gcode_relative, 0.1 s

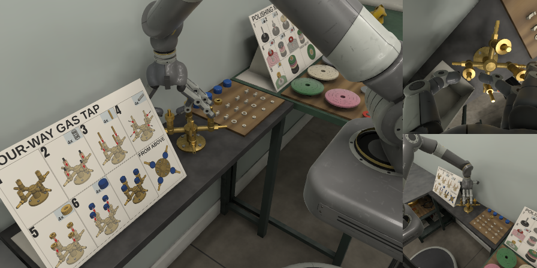R 631 24 119, -1 -1 -100, -71 -70 1, 36, tips 0 -31 158, 30 121 160, 0 28 160, -30 119 162. Base. Camera 8 666 727, 49 -62 -61, -79 -62 0

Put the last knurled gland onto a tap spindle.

G91 G1 X-0.6 Y-1.6 Z15.3 A0.0 B0.0 C-0.5 S35.7
M100 (index) 0.0 0.5 -0.9
